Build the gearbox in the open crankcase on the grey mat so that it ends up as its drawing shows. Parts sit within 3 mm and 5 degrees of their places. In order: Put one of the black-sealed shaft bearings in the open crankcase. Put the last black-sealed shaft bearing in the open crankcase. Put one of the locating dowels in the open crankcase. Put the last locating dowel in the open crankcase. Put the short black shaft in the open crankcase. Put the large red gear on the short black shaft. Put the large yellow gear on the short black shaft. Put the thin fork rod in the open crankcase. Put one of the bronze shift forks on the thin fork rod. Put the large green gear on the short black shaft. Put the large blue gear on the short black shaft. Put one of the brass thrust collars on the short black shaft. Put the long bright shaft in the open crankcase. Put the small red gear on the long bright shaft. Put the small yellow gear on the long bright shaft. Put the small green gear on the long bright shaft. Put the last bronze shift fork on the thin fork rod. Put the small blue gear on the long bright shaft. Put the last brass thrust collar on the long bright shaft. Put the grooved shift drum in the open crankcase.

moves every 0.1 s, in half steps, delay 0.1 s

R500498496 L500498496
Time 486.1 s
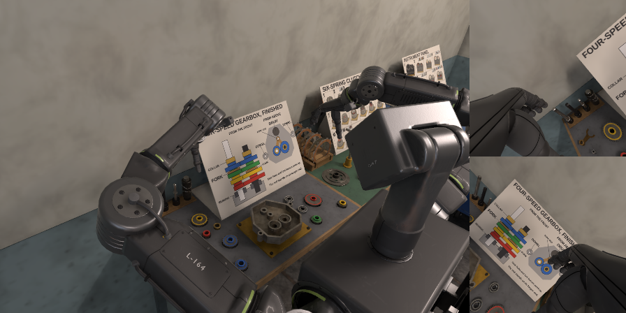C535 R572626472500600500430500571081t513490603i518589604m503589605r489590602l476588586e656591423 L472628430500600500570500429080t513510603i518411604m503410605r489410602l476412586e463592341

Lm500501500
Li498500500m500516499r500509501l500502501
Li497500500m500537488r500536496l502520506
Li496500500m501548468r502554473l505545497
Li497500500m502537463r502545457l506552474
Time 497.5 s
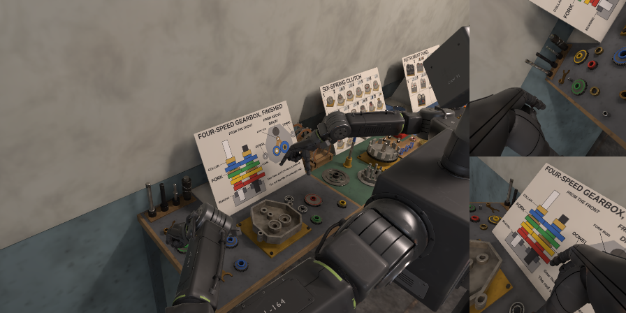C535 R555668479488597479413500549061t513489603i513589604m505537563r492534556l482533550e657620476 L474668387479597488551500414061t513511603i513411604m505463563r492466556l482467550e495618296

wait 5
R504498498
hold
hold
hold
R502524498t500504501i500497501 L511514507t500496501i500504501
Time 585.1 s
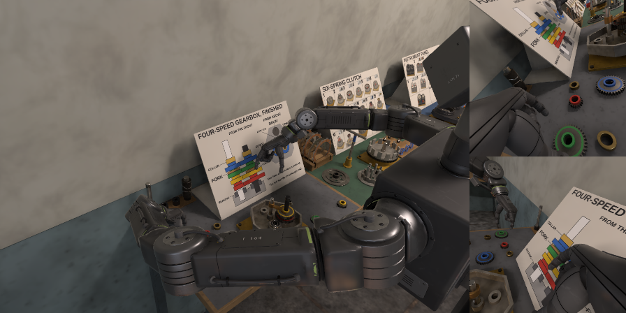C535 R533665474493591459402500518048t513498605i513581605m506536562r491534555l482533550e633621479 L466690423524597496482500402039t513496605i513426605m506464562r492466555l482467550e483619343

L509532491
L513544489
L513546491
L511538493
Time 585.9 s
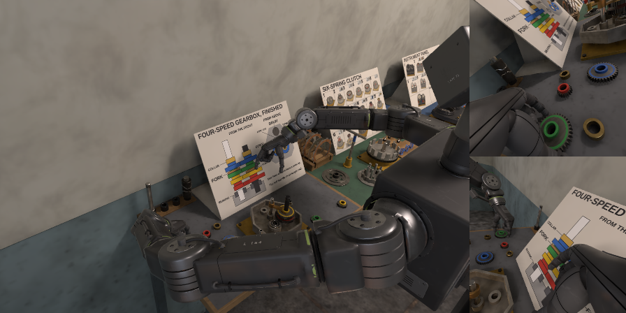C535 R533665474493591459402500518048t513498605i513581605m506536562r491534555l482533550e633621479 L468700421524597496482500402039t512496605i513426605m506464562r492466555l482467550e485625343

hold
L502498500t500498500i500503500
L502496500500502500500t500496500i500505500
Li500505500
L502496498500502500500t500496500i500505500
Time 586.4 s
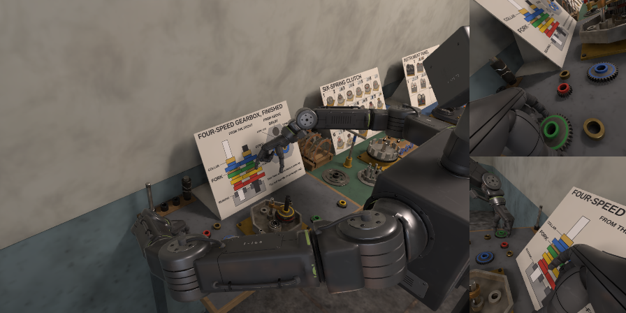C535 R533665474493591459402500518048t513498605i513581605m506536562r491534555l482533550e633621479 L468700421524597496481500402036t513495605i513428605m506464562r492466555l482467550e485625344

Lt500497500i500505500
Lt500497500i500501500
Lt501500500i500501500
Lt500494500i500507500l500500499
Lt501488499i501513499m500500497r500500498l500500498
Lt500485499i501516498
Lr500500497l501500498
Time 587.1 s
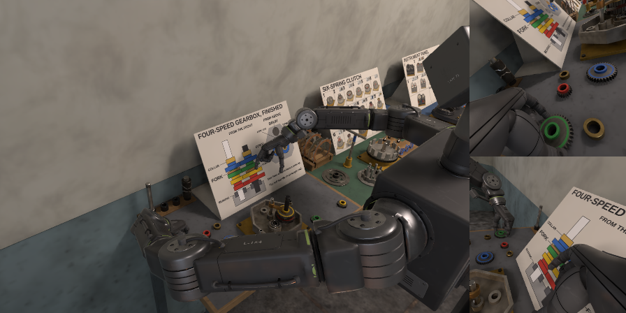C535 R533665474493591459402500518048t513498605i513581605m506536562r491534555l482533550e633621479 L468700421524597495481500402030t513491605i513433605m506464560r492466554l482467549e485625344

Lt501483498i502516497m500500497l501500498
Lr500500498
L504494500m500500497r500500498l500500498
L516476503
L529454507m500500497r500500498l500500498
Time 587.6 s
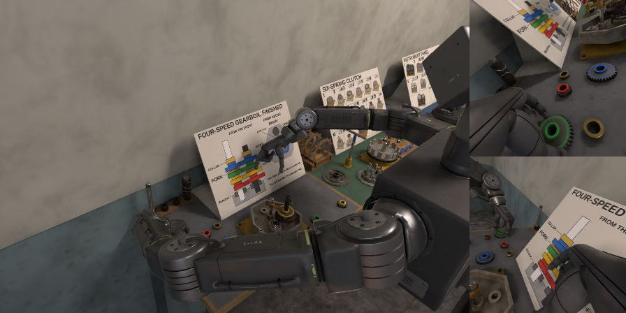C535 R533665474493591459402500518048t513498605i513581605m506536562r491534555l482533550e633621479 L468700421524597495480500402029t512491605i513433605m506464556r492466551l482467546e485624344

L557432513e486452475
L583422520r499500498l500499498e486442477
L602416526e488442483
L610416526m500499499r500499499e491444491
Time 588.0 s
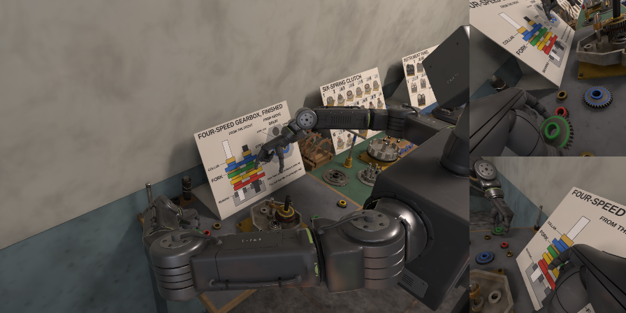C535 R533665474493591459402500518048t513498605i513581605m506536562r491534555l482533550e633620479 L478689424523597496481500402029t512491605i513433605m506464554r492466549l482466544e483617340

L610416528e492442501
L610418528
L610418528r500499499l500499499
L610418528500498498500
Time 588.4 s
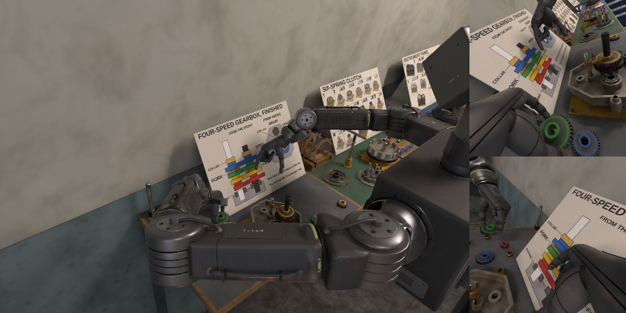C535 R533665474493591459402500518048t513498605i513581605m506536562r491534555l482533550e633621479 L497675429523597496481500402030t512491605i513433605m506463553r492466548l482466544e481607339

L614422529
L618430529e507446553
L624446530r499499499
L626466532
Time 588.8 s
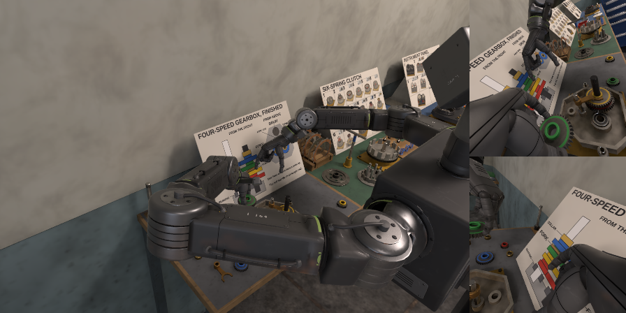C535 R533665474493591459402500518048t513498605i513581605m506536562r491534555l482533550e633621479 L516662434523597496482500402030t512491605i513433605m506463553r492465547l482465543e482598344

L627488534
L624506532
L604514526
L579516517
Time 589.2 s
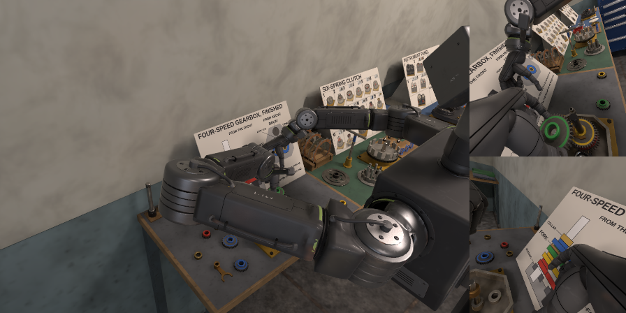C535 R533665474493591459402500518048t513498605i513581605m506536562r491534555l482533550e633621479 L535660440523597496482500402030t512491605i513433605m506463553r491464547l482465543e485593358

L547510508500498500500e514508540
hold
hold
hold
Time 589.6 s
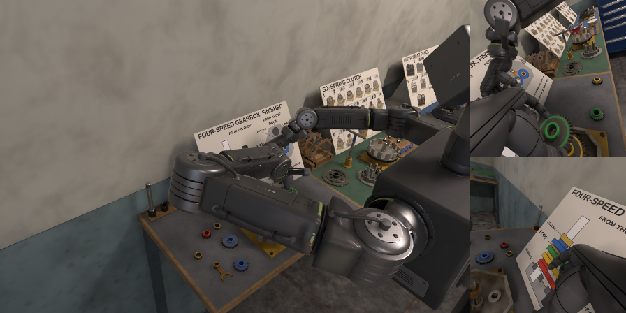C535 R533665474493591459402500518048t513498605i513581605m506536562r491534555l482533550e633620479 L546662443523597496482500402030t512491605i513433605m506463553r491464547l482465543e487594366

hold
hold
hold
L498500498
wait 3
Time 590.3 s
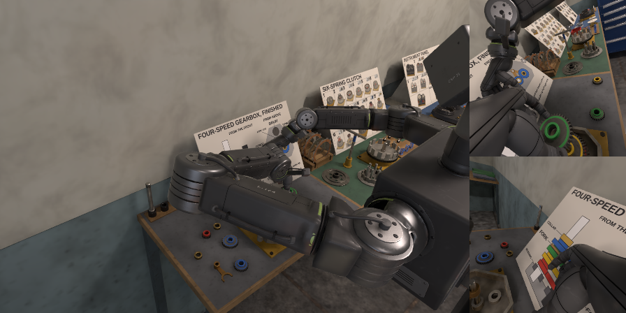C535 R533665474493591459402500518048t513498605i513581605m506536562r491534555l482533550e633620479 L545663443523597496482500402030t512491605i513433605m506463553r491464547l482465543e487594366

L502502498
L502506500
L502510500
L500514498
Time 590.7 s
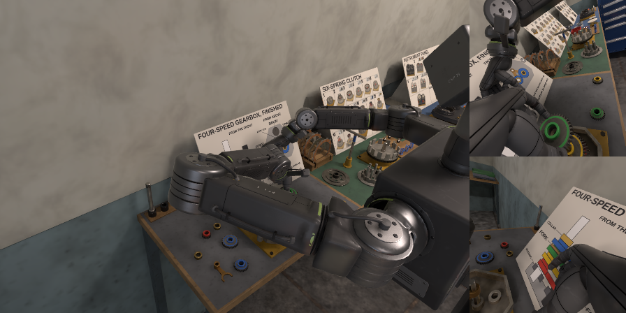C535 R533665474493591459402500518048t513498605i513581605m506536562r491534555l482533550e633620479 L545663443523597496482500402030t512491605i513433605m506463553r491464547l482465543e487595366

L500522496t503484498
L500534496
L502550498
L502560498
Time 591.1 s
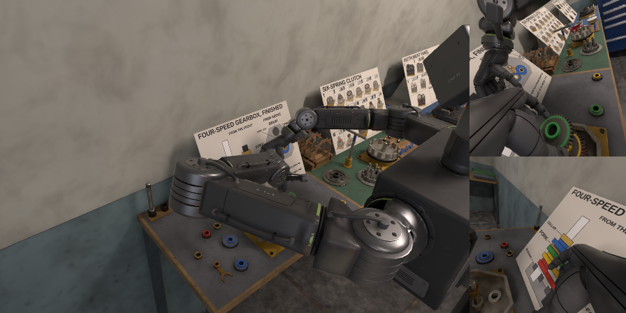C535 R533665474493591459402500518048t513498605i513581605m506536562r491534555l482533550e633620479 L545667443523597495482500402030t514491605i513434605m506463553r491464547l482465543e487598366

L502556498t500483498i501515498
L502542496
L502524496
hold
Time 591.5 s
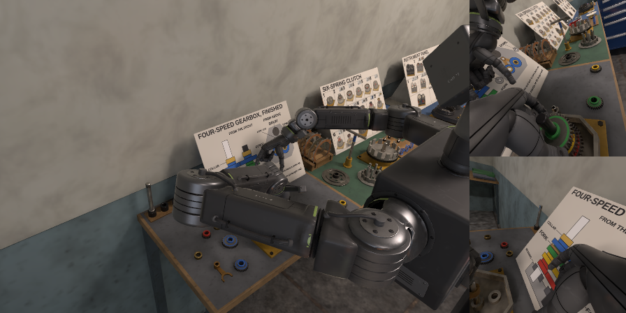C535 R533665474493591459402500518048t513498605i513581605m506536562r491534555l482533550e633620479 L545677443523597495482500402030t513491605i513433605m506463553r491464547l482465543e488605368

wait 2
L500498498t500492499i500508499
Lt501500500i500501500
L500496498t500501500i500499500
L498496498t500501500i500498500
L482496500500500498500t500502500i500498500
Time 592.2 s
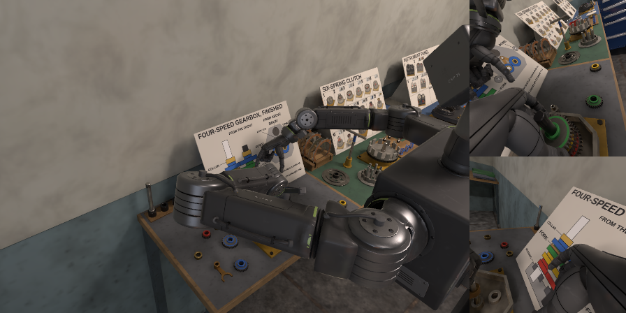C535 R533665474493591459402500518048t513498605i513581605m506536562r491534555l482533550e633620479 L545678443523597496482500402032t513492605i512432605m506463553r491464547l482465543e488606367

L460496500498500496500t500502500i500497500e496470496
L426506501499500492500t499505500i500494500m500501503r500501503l500501503e493464489
L397514502499500490500t499503500m500500505e488480475
L382524497499500488500m500500506r500502506l501502505
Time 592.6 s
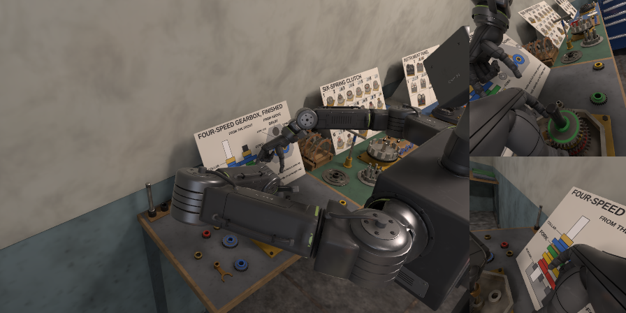C535 R533665474493591459402500518048t513498605i513581605m506536562r491534555l482533550e633621479 L541678443525597495482500402035t513494605i512429605m506463553r491464547l482465543e487602366

L379532485499500488500m500500506r500501503l500501503
L385534465497500486500l500500502
L390538448497500486500m500500503r500500502l500500501
L398538436499500488500l501500501
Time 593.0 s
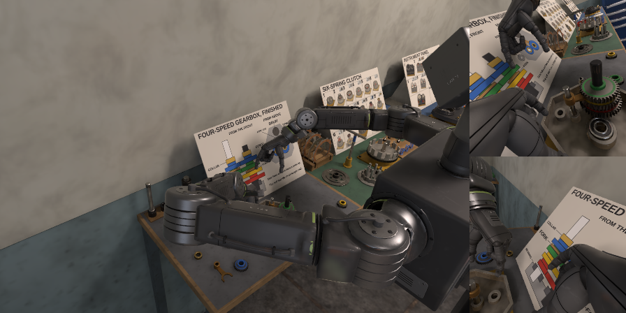C535 R533665474493591459402500518048t513498605i513581605m506536562r491534555l482533550e633621479 L519683441533594494482500402040t512497605i512425605m506463561r491466552l481467548e484609356

L408536435499500488500e500548440
L425530445499500492500r500500502l500500501
L445522461499500494500l500500501
L470514477
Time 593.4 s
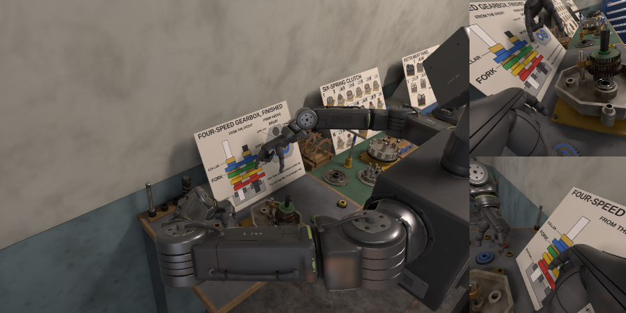C535 R533665474493591459402500518048t513498605i513581605m506536562r491534555l482533550e633621479 L502689431540591493482500402040t512497605i512425605m506463562r491466554l482467549e483618344

L487506489500500498500
hold
hold
hold
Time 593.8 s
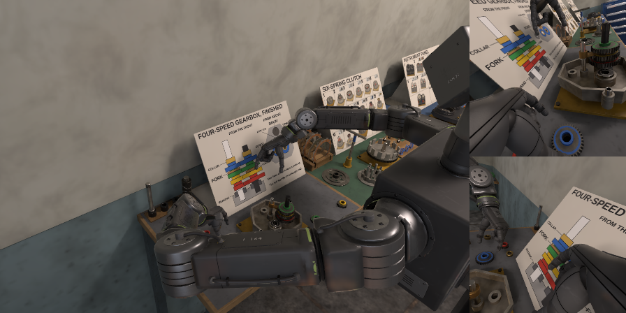C535 R533665474493591459402500518048t513498605i513581605m506536562r491534555l482533550e633621479 L498691428542590492482500402040t512497605i512425605m506463562r491466555l482467549e484620342

L502498500
hold
hold
L502496502
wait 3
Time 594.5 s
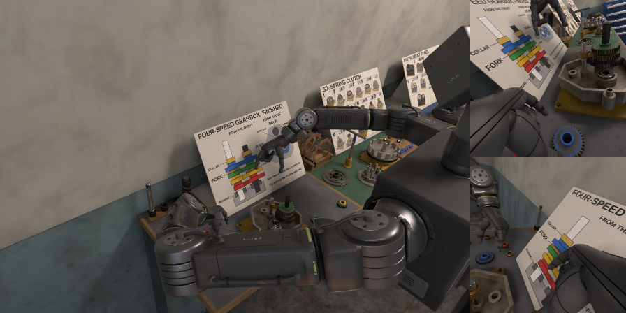C535 R533665474493591459402500518048t513498605i513581605m506536562r491534555l482533550e633621479 L498691428542591493482500402040t512497605i512425605m506463562r491466555l482467549e484620343

L509514495t500499500i500502500
L515530491t500498500i500503500
L519542490t501493500i501508500m500500499r500500499l501500499
L521544490t500501500i501500500m499500500r500500501l501500501
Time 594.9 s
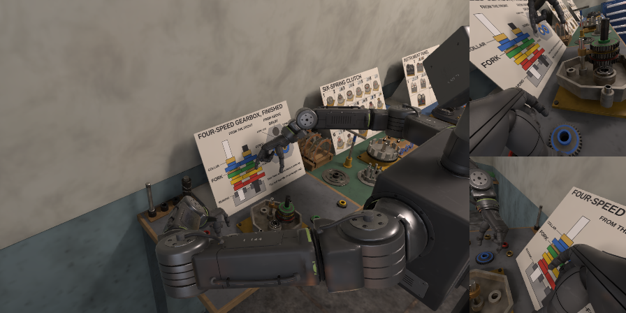C535 R533665474493591459402500518048t513498605i513581605m506536562r491534555l482533550e633621479 L499694428542591493482500402038t512496605i512427605m506463562r491466555l482467549e484621343

L519536494t500495500i500505500r501500500l501500500
L514526495t500502500i500497500m500500501r500500501l500500501
L508514497
Li500496500
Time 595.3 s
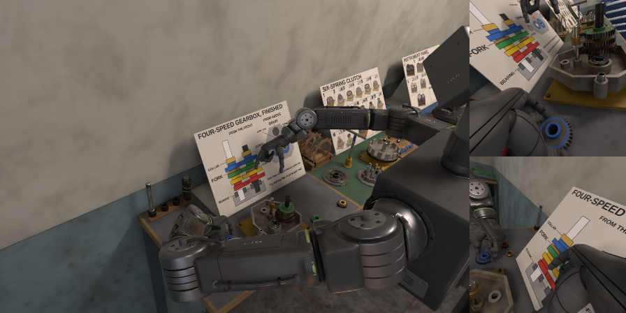C535 R533665474493591459402500518048t513498605i513581605m506536562r491534555l482533550e633621479 L502700427542590492482500402034t513493605i513430606m505463562r492466555l482467550e485625343

hold
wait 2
L504500498500502500500t500499500i500502500
L504498498500504500500t500496500i500504500
hold
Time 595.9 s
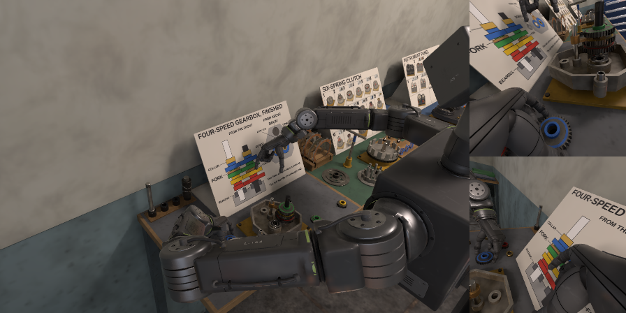C535 R533665474493591459402500518048t513498605i513581605m506536562r491534555l482533550e633621479 L502700427542591492482500402035t513493605i513428606m505463563r492466556l482467550e485625343

Li500504500
Lt499497500i499505500
Lt499496500
Li500501500
L500498498i501504500
Lt500491499i501510499m500500498r500500498l500500498
Lt501486498i502516498m500500497
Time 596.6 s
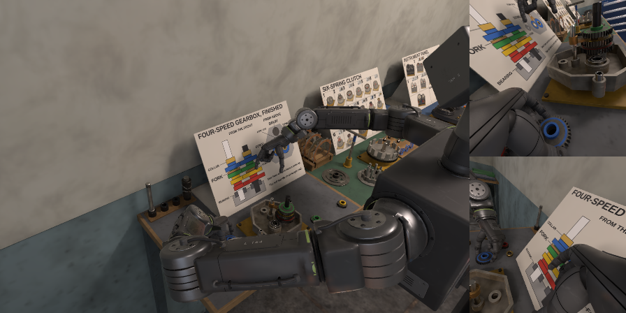C535 R533665474493591459402500518048t513498605i513581605m506536562r491534555l482533550e633621479 L502700427542591492481500402029t513490605i513432606m505463563r492466556l482467550e485625344

Lt501486498i501515497r500500497l501500498
Lt501484497i502517497m500500497l501500498
Lt501483497i501517497m500500497r500500498
L504494498r500500498l500500498
L510476501i501516497m500500497r500500498l500500498e493478505
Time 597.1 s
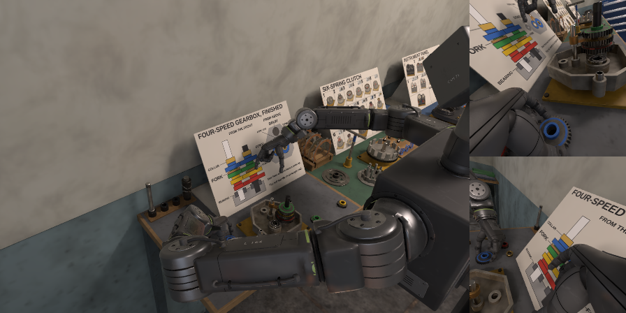C535 R533665474493591459402500518048t513498605i513581605m506536562r491534555l482533550e633621479 L502700427542591492481500402027t513489605i513435605m505463558r492466552l482467547e485625344

L518452506e490466501
L537426514m500500498r500500498l500500498
L556408519m500500498r500500498
L570400523
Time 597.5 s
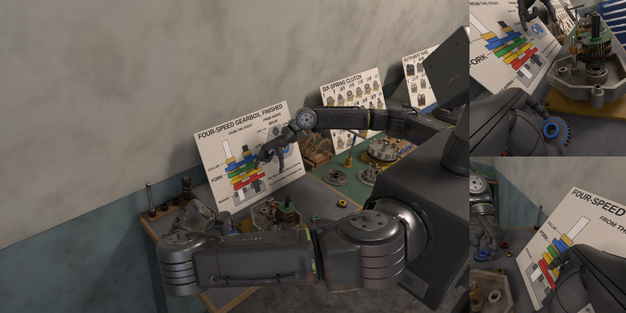C535 R533665474493591459402500518048t513498605i513581605m506536562r491534555l482533550e633621479 L505694428542591492481500402027t513489604i512434605m505463555r492467550l482467545e484620343

L576396525e490432517
L576396525500498500500m500499498r500499499l500499499
L578398525
L582404528
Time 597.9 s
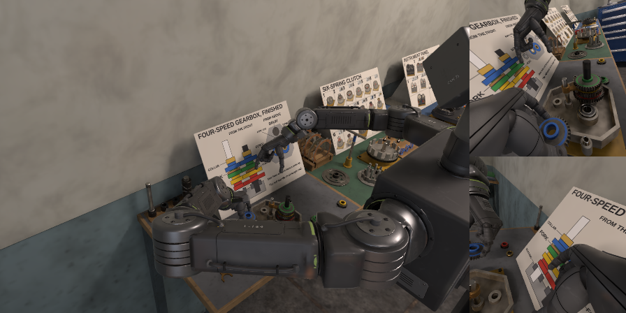C535 R533665474493591459402500518048t513498605i513581605m506536562r491534555l482533550e633621479 L517676432541591492481500402027t513489604i512434605m505463554r492466549l482466544e482609346

L590414530
L599442533r500499499l500499499e514444564
L603470534e521450576
L590496529
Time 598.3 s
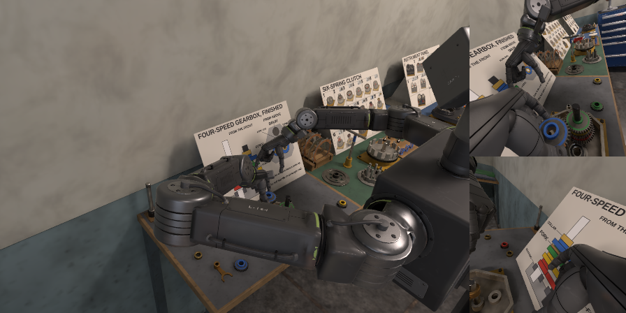C535 R533665474493591459402500518048t513498605i513581605m506536562r491534555l482533550e633621479 L532662438541591492482500402028t513489604i512434605m505462552r492466548l482465543e483598353

L568510520
L539510512
hold
hold
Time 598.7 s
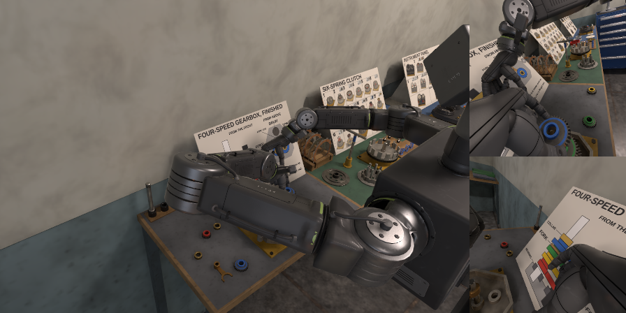C535 R533665475493591458402500518048t513498605i513581605m506536562r491534555l482533550e633620478 L545662443541591492481499402028t513489604i512434605m505462552r492465547l481465543e487593364

L502498496
L502498496
hold
hold
hold
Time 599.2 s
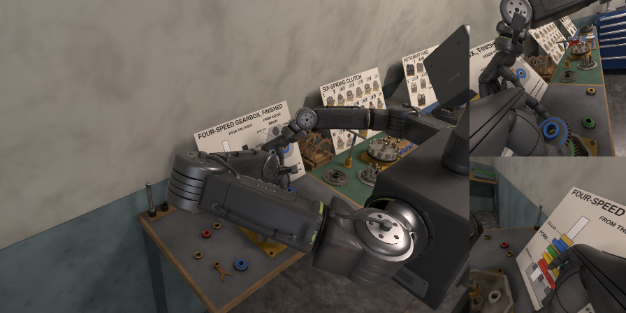C535 R533665474493591459402500518048t513498605i513581605m506536562r491534555l482533550e633620479 L545662443541591492482500402028t513489604i512434605m505462552r492465547l481465543e487593365

hold
L501500494
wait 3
L504502498
L504506500
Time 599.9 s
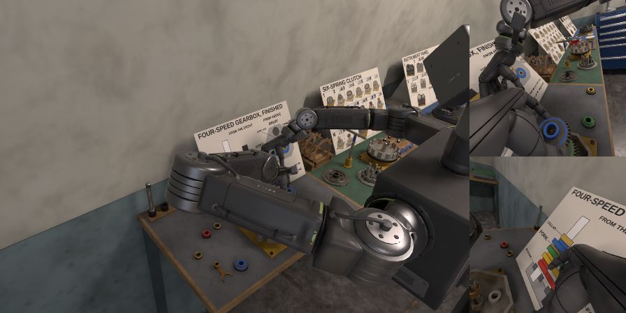C535 R533665474493591459402500518048t513498605i513581605m506536562r491534555l482533550e633620479 L545663442541591492482500402028t513489604i512434605m505462552r492465547l481465543e487593364

L504512500
L502514498
L502520498
L502526498
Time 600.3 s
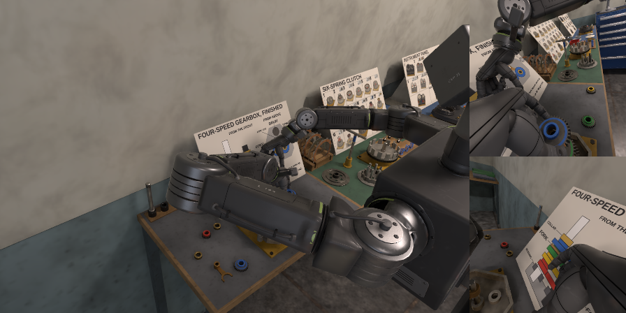C535 R533665474493591459402500518048t513498605i513581605m506536562r491534555l482533550e633620479 L545665443541591492482500402028t513489604i512434605m505462552r492465547l481465543e487594365

L502536498e506516517
L502542496e506518517
L502538498e503518510
L502528498
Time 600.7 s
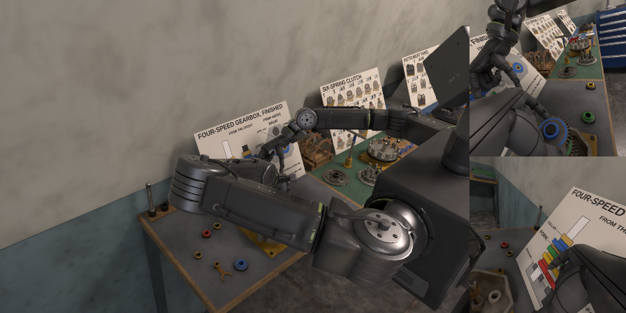C535 R533665474493591459402500518048t513498605i513581605m506536562r491534555l482533550e633621479 L545671443541591492482500402028t513489604i512434605m505462552r492465547l481465543e488596367

L502516496
hold
hold
hold
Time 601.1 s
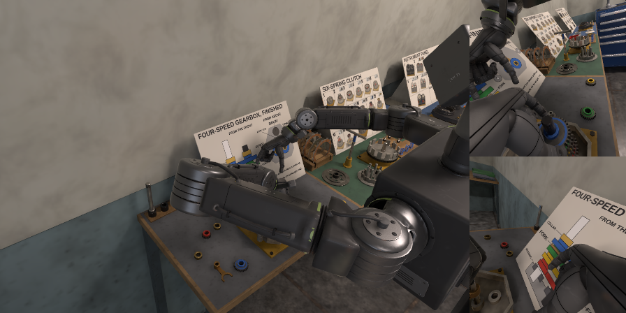C535 R533665474493591459402500518048t513498605i513581605m506536562r491534555l482533550e633620478 L545675443542591492482500402028t513489604i512434605m505462552r492465547l481465543e488599368

Lt500488498i501513498r500499500
L502496498t500496500i500504500
Lt500501500i500499500r500501500
L498496498t500501500i500498500r500501500
L486492497500494502500t500501500i500498500
